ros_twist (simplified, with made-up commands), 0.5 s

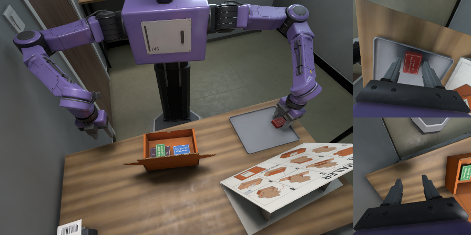R 477 -273 976, 0 0 -100, -9 100 0, 50. L 394 493 869, 0 0 -100, 95 32 0, 54. Base. Camera 839 37 1579, -57 -2 -82, 3 100 -5

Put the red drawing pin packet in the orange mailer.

right_twist: {linear: {x: 0.000, y: 0.000, z: 0.000}, angular: {x: 0.00, y: 0.00, z: 0.00}}
right_gripper: {position: 0.050}
left_twist: {linear: {x: 0.000, y: 0.000, z: -0.011}, angular: {x: 0.00, y: 0.00, z: 0.00}}
left_gripper: {position: 0.051}
cmd_vel: {linear: {x: 0.000, y: 0.000}, angular: {z: 0.000}}
